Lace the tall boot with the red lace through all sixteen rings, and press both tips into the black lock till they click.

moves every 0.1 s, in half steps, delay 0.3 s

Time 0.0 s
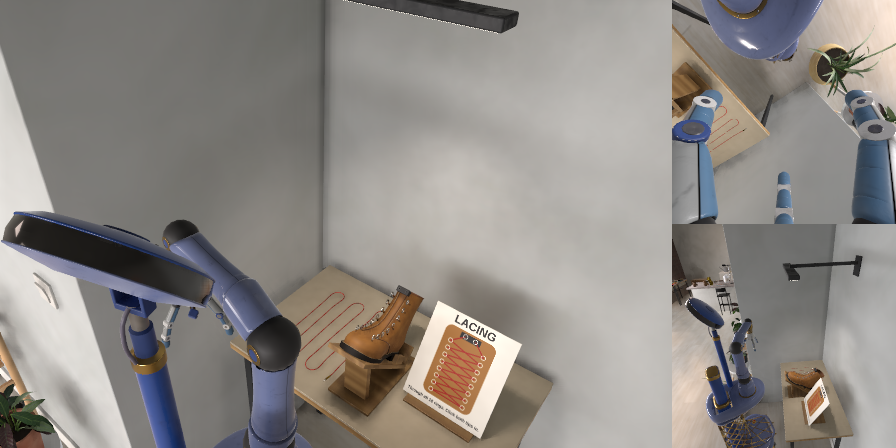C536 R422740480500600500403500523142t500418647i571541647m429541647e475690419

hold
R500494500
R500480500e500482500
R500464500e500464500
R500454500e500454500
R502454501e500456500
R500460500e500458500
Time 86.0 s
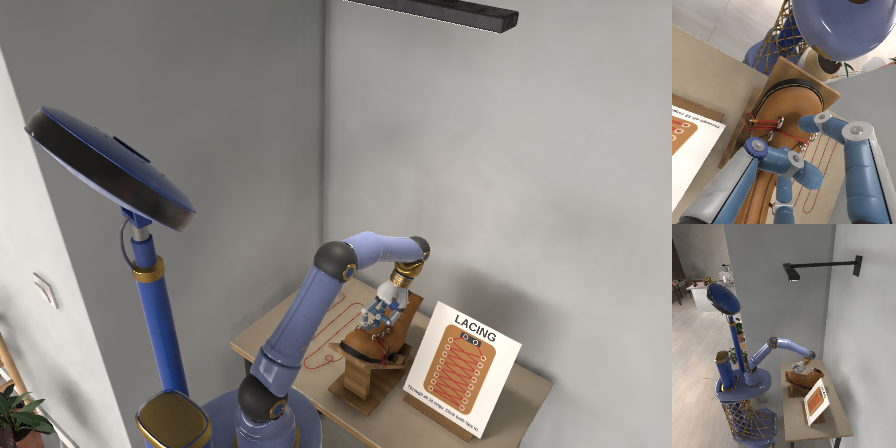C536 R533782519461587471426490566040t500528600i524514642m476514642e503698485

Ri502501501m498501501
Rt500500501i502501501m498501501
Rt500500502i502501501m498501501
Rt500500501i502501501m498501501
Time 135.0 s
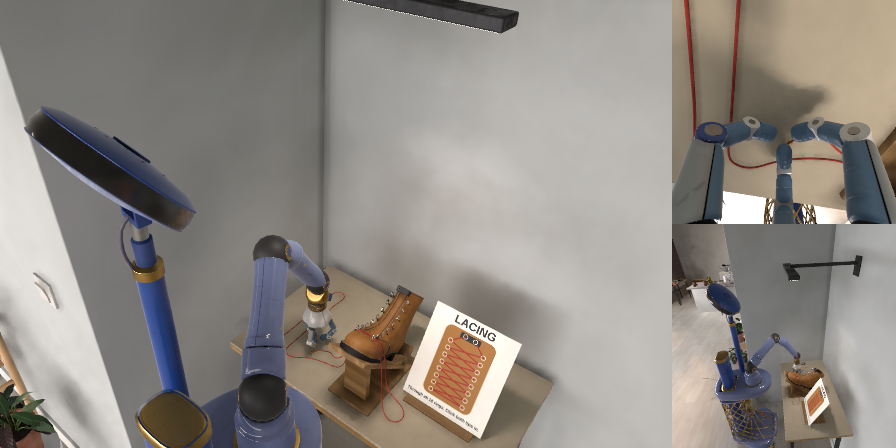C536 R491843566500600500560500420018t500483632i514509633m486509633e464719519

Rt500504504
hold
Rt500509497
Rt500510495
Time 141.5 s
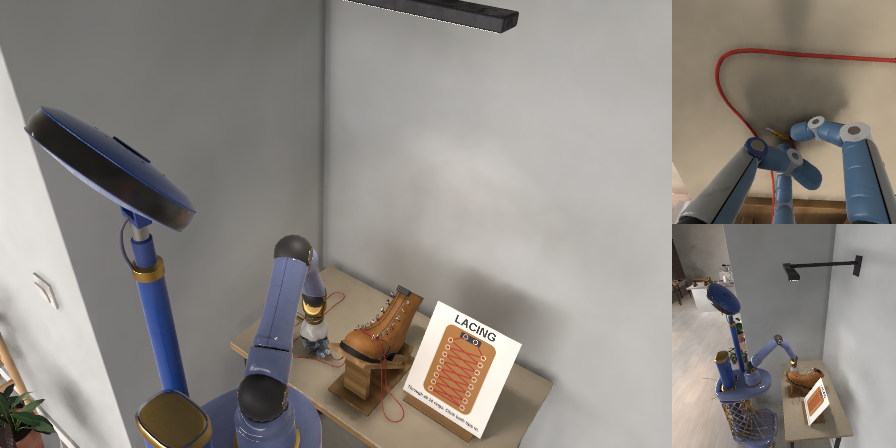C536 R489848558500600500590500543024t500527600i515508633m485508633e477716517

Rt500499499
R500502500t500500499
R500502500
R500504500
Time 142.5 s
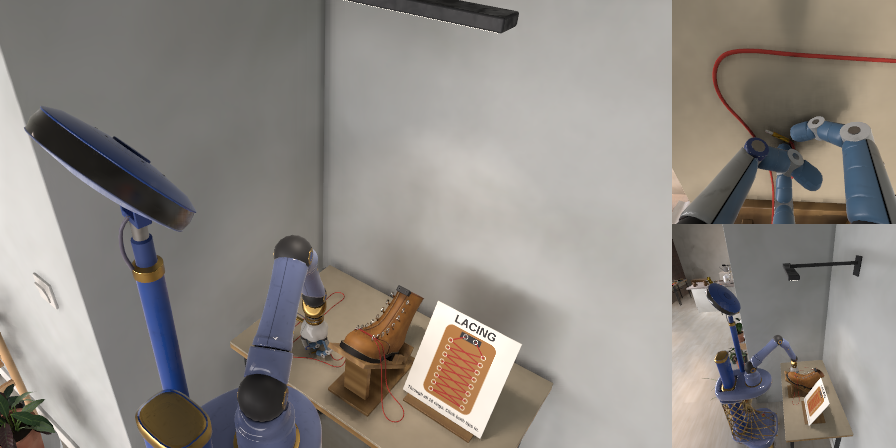C536 R489849558500600500590500543025t500528600i515508632m485508632e477717517

hold
R503500499t500499499
Rt500500499
hold
Rt500501501
Rt500501502
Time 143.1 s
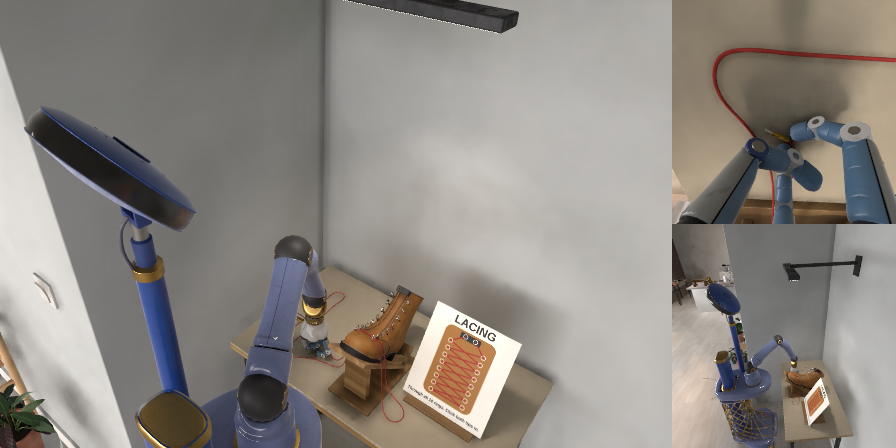C536 R490849557500600500590500543024t500527597i515508632m485508632e478717517

hold
Ri496498501m503498501
Rt500499499
Rm503498501
Ri496498501m504498501
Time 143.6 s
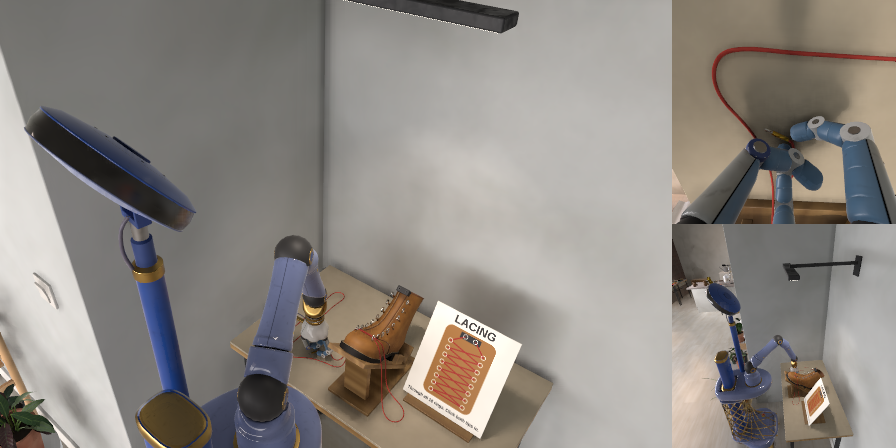C536 R490849557500600500590500543024t500528599i514508633m486508633e478717517

Rt500500499i496498501
Ri496499501m504498501
Ri495498499m504498499
Rt500500501i497499499
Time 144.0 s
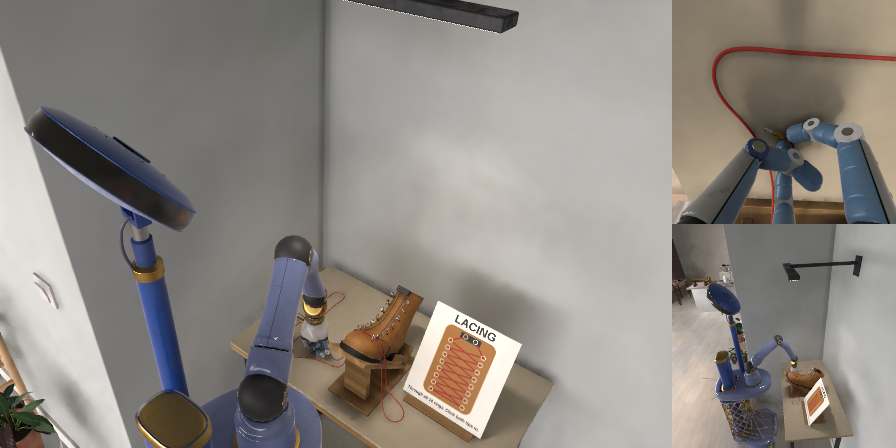C536 R490849558500600500590500543017t500527598i509505633m490506634e478717517

Rt500500502m502499500
Ri498500500
hold
Rt500500498i499500500m501500500
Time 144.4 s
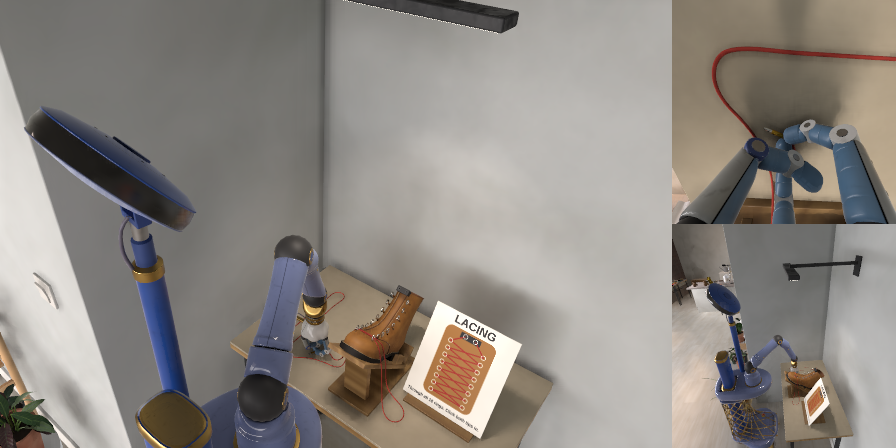C536 R490849558500600500590500543014t500527599i508504634m492505634e478717517

hold
R499496497
R499480497
R501464498500504500500
R503458497500518500500t500500501i498499499m502499499
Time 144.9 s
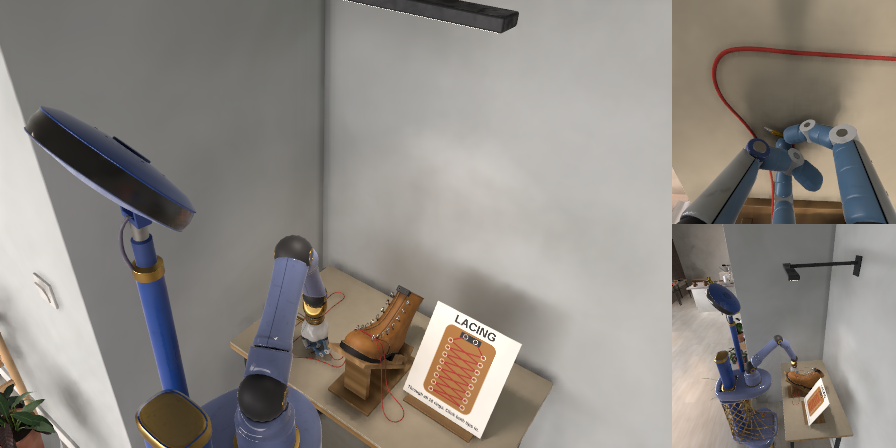C536 R490848557500600500590500543014t500527597i508504634m492505634e478717516

R508456493500536500500i497499499m503499499
R514448489500556500500t500500502
R515442485500570500500t500500502i496499499
R515440485498576499500m503499499
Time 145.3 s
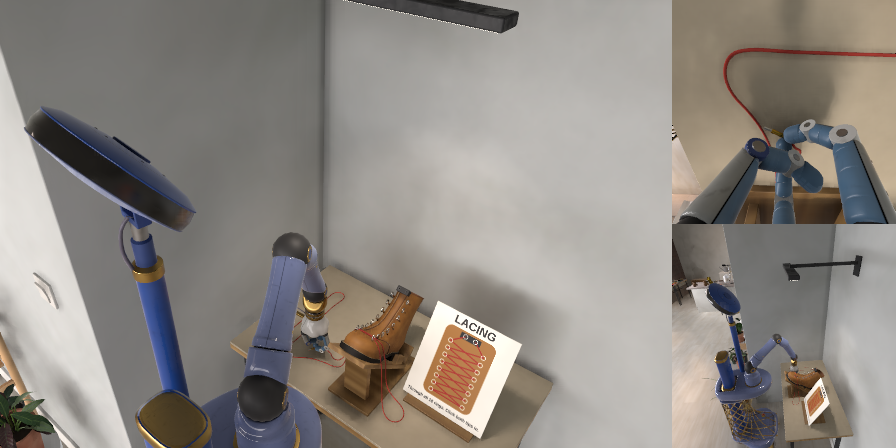C536 R490840556500600501595500531014t500527598i508504634m492504634e476710513

R515442485498576499500
R515440485500578500500
R515436485497572501500
R516426483492556503500
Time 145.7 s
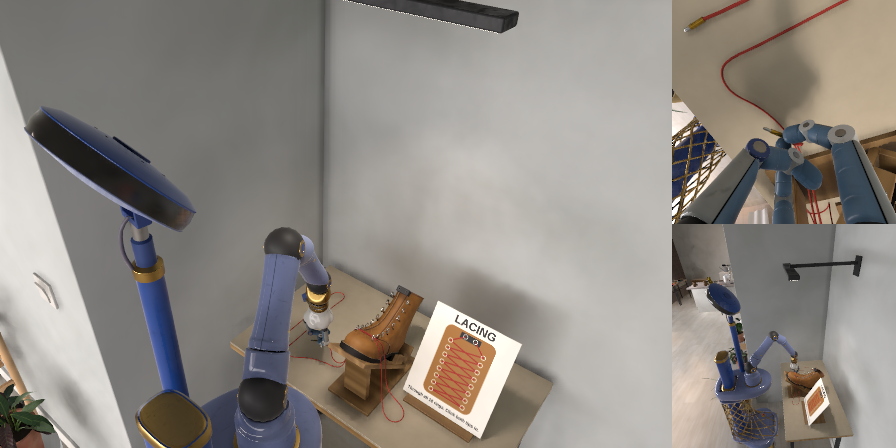C536 R494827553500600500597500477013t500527600i507504635m492504635e470703506

R518416484489536506500
R517404486484516510500
R517396486481504513500
R517392486480500515500
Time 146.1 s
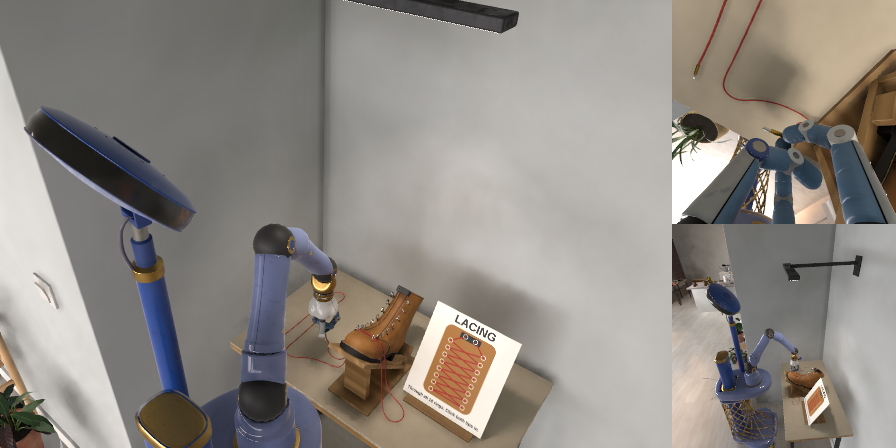C536 R496814550498600498581501441013t500527600i507503635m492504635e467696499

R522398481477498516500
R537414471472498523500
R556442459466498526500
R573480450463498529500
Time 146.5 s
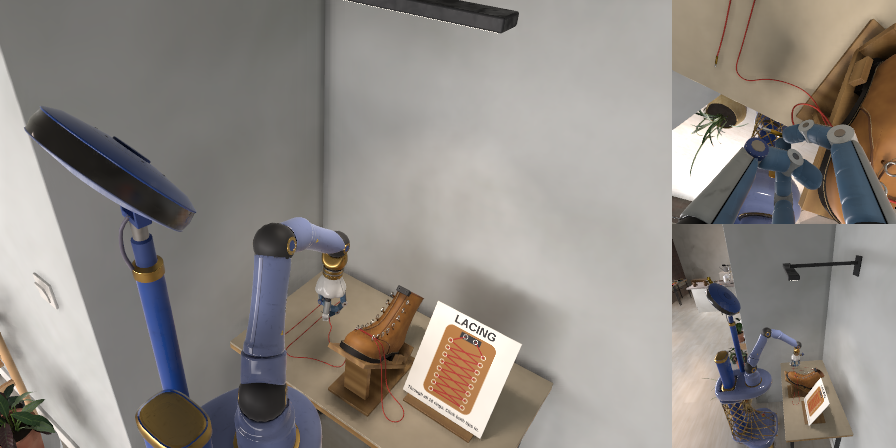C536 R500792546488598486578501437013t500527600i507503635m492504635e470692494

R575508446466498526500t500499499
R566518451479498517500t500500498
R542514466
hold
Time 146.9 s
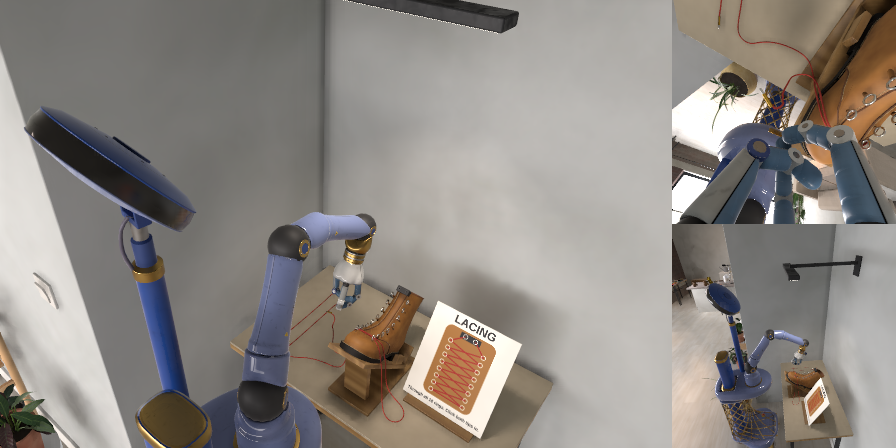C536 R511782536471589465578500437012t500527600i506503634m493503635e482700501

R503500499t500500501
hold
Rt500500502
hold
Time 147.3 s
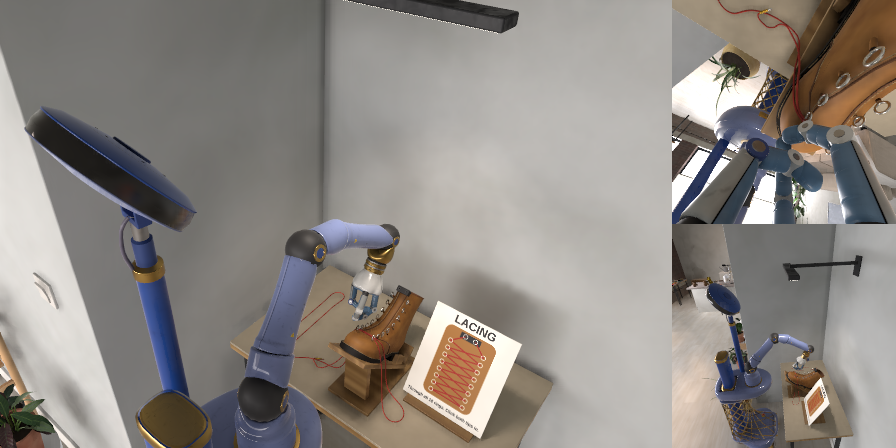C536 R518784531467585459578501438012t500527598i506503634m493503635e486702502

Rt500500498
Rt500499499
Rt500499499
Rt500500499
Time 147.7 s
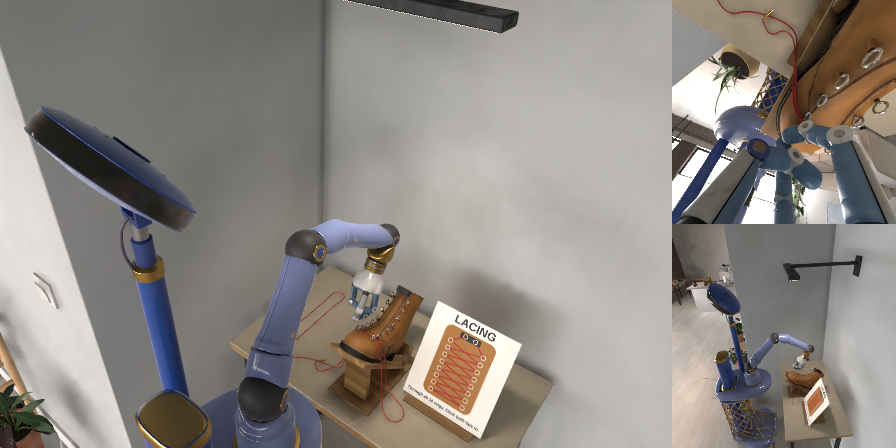C536 R518784531467585459578500438012t500527600i506503634m493503635e486702502

Rt500500499
hold
Rt500500501
Rt500501502
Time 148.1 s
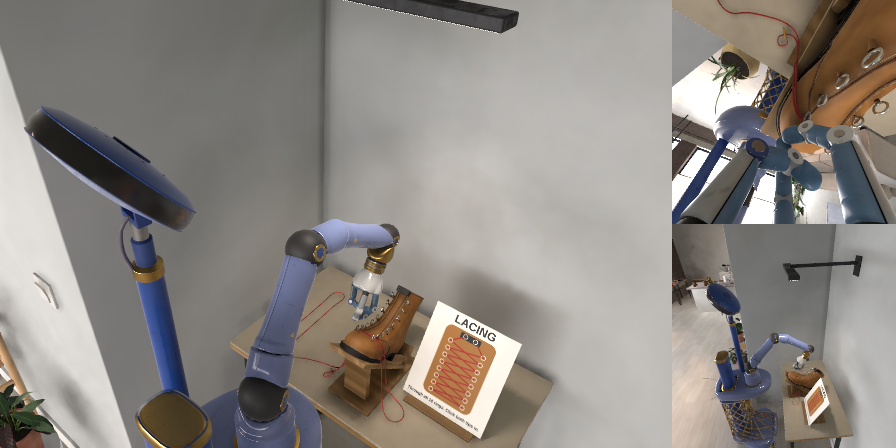C536 R518784531467585459578500438012t500527598i506503634m493503635e486702502

Rt500501502
hold
Rt500499499
Rt500499499
